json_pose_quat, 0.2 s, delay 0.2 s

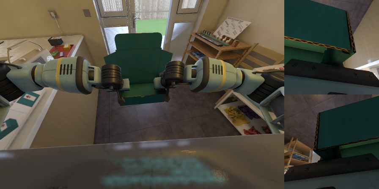R 481 -134 129, 49 3 -87, -6 100 1, 9. L 478 96 130, 51 3 -86, -5 100 0, 9. Base. Head -3 49. Camera 94 -4 525, 66 -4 -75, -6 -100 0
{"right": {"position": [0.481, -0.134, 0.129], "rotation": [0.252, -0.027, 0.967, 0.010], "gripper": 0.009}, "left": {"position": [0.478, 0.096, 0.130], "rotation": [0.263, -0.026, 0.964, 0.007], "gripper": 0.009}, "base": [0.000, 0.000, 0.000], "head": [-0.057, 0.854]}

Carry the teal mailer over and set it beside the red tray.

{"right": {"position": [0.483, -0.136, 0.128], "rotation": [0.250, -0.028, 0.968, 0.011], "gripper": 0.008}, "left": {"position": [0.480, 0.098, 0.130], "gripper": 0.008}, "base": [0.028, 0.000, 0.009]}
